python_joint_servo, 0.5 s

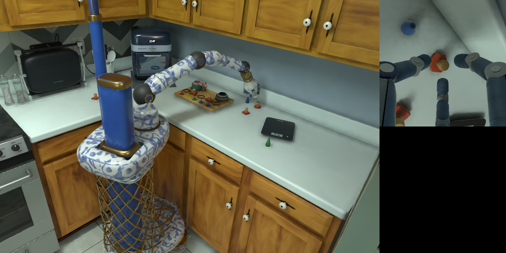R joints 33 60 -10 50 16 38 49, 678 -451 82, 46 -30 -83, -13 -95 27, 36, tips 0 -26 146, 23 13 147, -22 13 147. Torso joints 580. Base. Camera -1049 -700 795, 81 32 -50, 40 -92 4
arm.servo_j([0.571, 1.049, -0.172, 0.865, 0.277, 0.660, 0.853])
arm.gripper.move(0.036)
arm.move_thumb(0.000, -0.026, 0.146)
arm.move_index(0.023, 0.013, 0.147)
arm.move_middle(-0.022, 0.013, 0.147)
torso.move(0.580)
base.move(0.000, 0.000, 0.000)

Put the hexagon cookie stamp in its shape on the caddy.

arm.servo_j([0.611, 1.089, -0.145, 0.808, 0.287, 0.633, 0.800])
arm.move_thumb(0.000, -0.026, 0.147)
arm.move_middle(-0.023, 0.013, 0.147)
